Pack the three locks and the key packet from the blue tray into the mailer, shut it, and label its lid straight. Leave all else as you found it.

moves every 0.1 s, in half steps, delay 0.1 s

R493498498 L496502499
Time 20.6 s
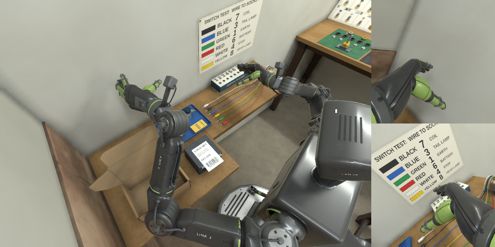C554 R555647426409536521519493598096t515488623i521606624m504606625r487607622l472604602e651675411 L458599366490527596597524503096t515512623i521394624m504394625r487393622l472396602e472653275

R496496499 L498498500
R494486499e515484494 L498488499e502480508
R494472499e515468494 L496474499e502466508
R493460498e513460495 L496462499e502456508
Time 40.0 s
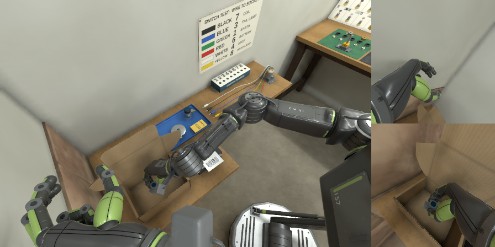C554 R462668301482594471416501555015t515533623i524561625m506564625r490542556l478541551e546624351 L459563272451527583587524544046t515484624i524423625m506423625r490460566l479461560e511617195

R494574499e512536514
R496562499e512526516
R496544499e510518514
R495526497
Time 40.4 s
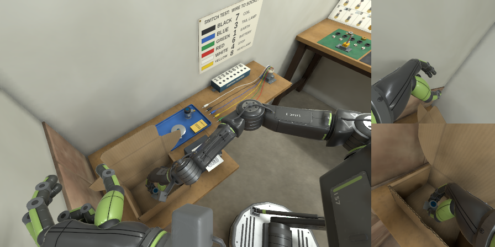C554 R461683301482594471416501555015t515533623i524561625m506564625r490542556l478541551e546631350 L459563272451527583587524544046t515484624i524423625m506423625r490460566l479461560e511617195

R496516499t499506498i499498499m500496498
Rt500501500i500499500m500500501
Rt500498500i500502500m500502500
Rt500496500i500505500m500504500
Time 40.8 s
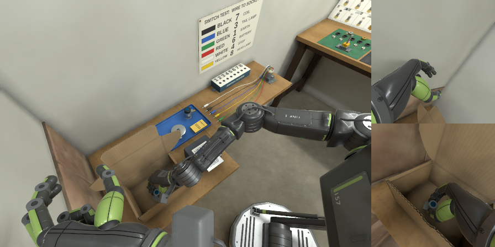C554 R461686300481594471416500555016t515532624i524561625m506564625r490542556l478541551e547633349 L459563272451527583587524544046t515484624i524423625m506423625r490460566l479461560e511617195

R496506499i500504500
hold
Rm500502501
Rm500502501
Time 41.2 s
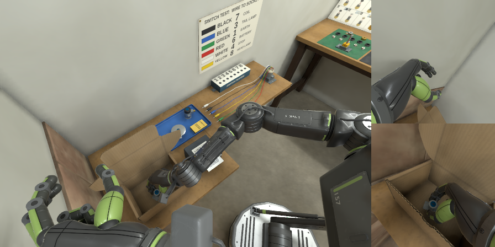C554 R461686301481594471417500555023t515528624i524566625m506567624r490542556l478541551e547633349 L459563272451527583587524544046t515484624i524423625m506423625r490460566l479461560e511617195

Rm500503501
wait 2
R496482499
R496456499
R496428499t500499500i500502500m500499500r500500503l500500502
R500414500t500498500r500499504l500499503
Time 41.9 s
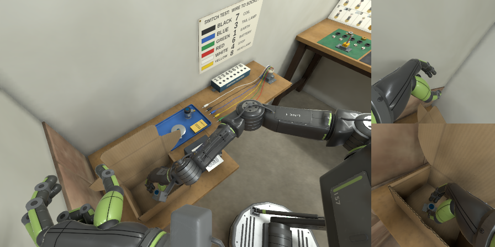C554 R461680301481594471417500555025t515528623i524566625m506570625r490542556l478541551e546631350 L459563272451527583587524544046t515484624i524423625m506423625r490460566l479461560e511617195

R515418511499504502500t500497501r500497504l501497504e517456545
R530438523495508505500i500501501r500498505l501498505e530468563
R551464541494512508500r500499505l500500503e547488581
R569486555490516511500i500501500r500501503l500500503e565500597
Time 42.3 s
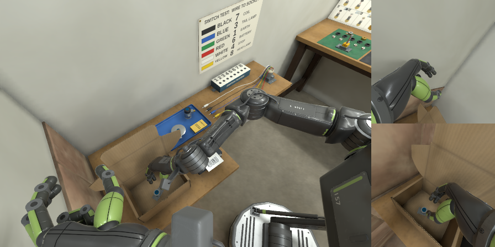C554 R466663305477593470419499559028t515525624i524568625m506568625r490540562l479539556e548623356 L459563272451527583587524544046t515484624i524423625m506423625r490460566l479461560e511617195

R579498561489518513500r500500502
R581502562489520513500r500500502l500500502
R579500561489520513500
R579502563489520513500
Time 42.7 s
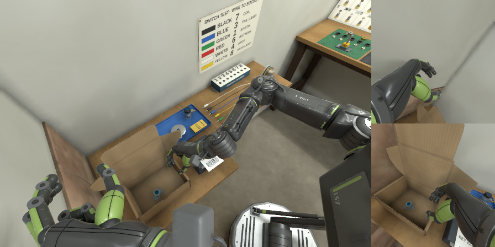C554 R484661319463587467429496570029t515525624i524569625m506568625r490540566l478539559e562625374 L459562272451527583587524544046t515484624i524423625m506423625r490460566l479461560e511618195

R570504565489522513500e600510570
R558504570488524511500e599506560
R543506576490526511500e595502551
R529508577491526513500
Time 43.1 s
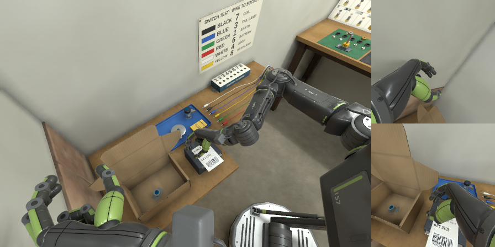C554 R499660334448579468443495582029t515525624i524569625m506568625r490540566l478539559e579628387 L459562272451527583587524544046t515484624i524423625m506423625r490460566l479461560e511617195

R516508581491528513500
R505508585491530513500
R495506588493532512500
R491508589494532510500t500494500i500506500m501506500e553496516
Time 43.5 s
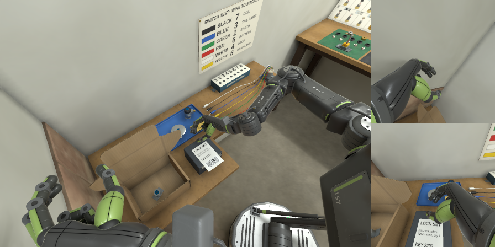C554 R502661353434572476463497593029t515525624i524569625m506568625r490540566l478539559e593629392 L459563272451527583587524544046t515484624i524423625m506423625r490460566l479461560e511618194

R487510590494532510500t500490500i500510500m501510500e547494513
R487510590496530507500m500509500e540494511
R487510588497530505500e531494509
R485510588497530505500
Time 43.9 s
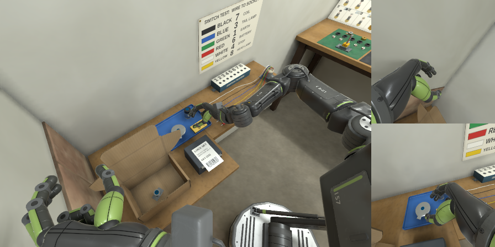C554 R499663374426566490486499599047t515516624i524578625m506578625r490540566l478539559e598629394 L459563272451527583587524544046t515484624i524423625m506423625r490460566l479461560e511618194

R482510585499530502500
R484510578499528502500
R487508557499520502500
R492506535500512500500
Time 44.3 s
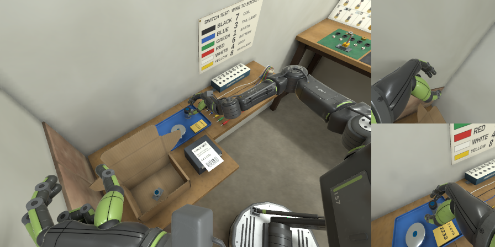C554 R496664391424565504505500600049t515515624i524579625m506579625r490540566l478539559e598630394 L459563272451527583587524544046t515484624i524423625m506423625r490460566l479461560e511618194

R495504514500506500500
hold
hold
hold
hold
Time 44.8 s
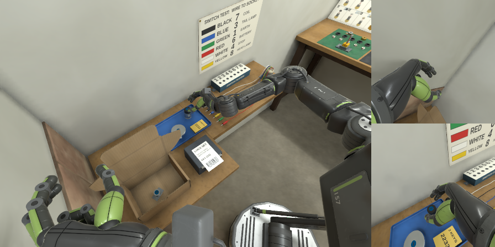C554 R496665396424564508511501599049t515515624i524579625m506579625r490540566l478539559e597631393 L459563272451527583587524544046t515484624i524423625m506423625r490460566l479461560e511618194

R496502499
R493502498
hold
R495502497
hold
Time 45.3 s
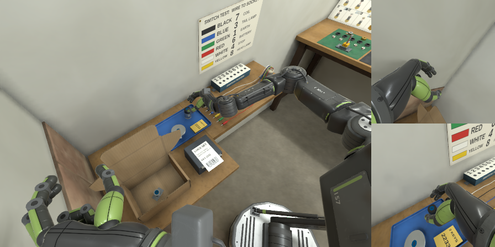C554 R495665396424564508511501599049t515515624i524579625m506579625r490540566l478539559e596631393 L459563272451527583587524544046t515484624i524423625m506423625r490460566l479461560e511618194

hold
R493516506
R490530511
R489544513502500500500
R487552514e511508501
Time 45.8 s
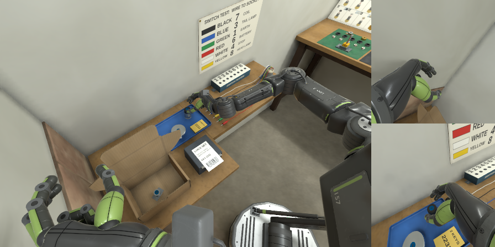C554 R494669398424564508511500599049t515515624i524579625m506579625r490540566l478539559e596632393 L459563272451527583587524544046t515484624i524423625m506423625r490460566l479461560e511618194

R485546508
R488534501
R494526499
R494516499
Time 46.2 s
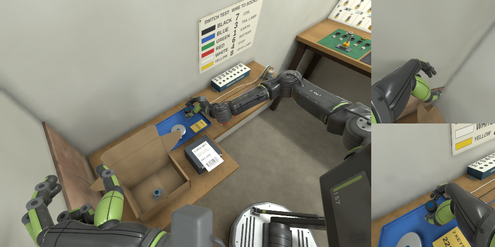C554 R492678399424564508511500599049t515515624i524579625m506579625r490540566l478539559e594635392 L459563272451527583587524544046t515484624i524423625m506423625r490460566l479461560e511618194

hold
hold
R498502499t500508500i500494500m500494500
Rt500514500i500488500m500488500
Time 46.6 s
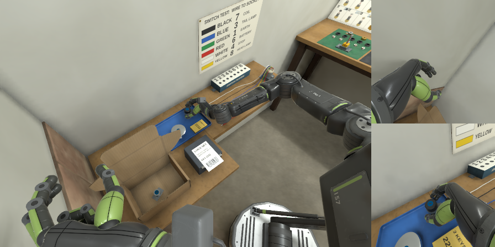C554 R492679399424564508511500599048t515515624i524579625m506578625r490540566l478539559e594636391 L459563272451527583587524544046t515484624i524423625m506423625r490460566l479461560e511618194

Rt500513500i500489500m500488500
Rt501501499i500499500m500499499
R496504499t501508497i499502499m500495497r500500499l501500499
Rt502517495i499498499m500491496r500500497l501500497
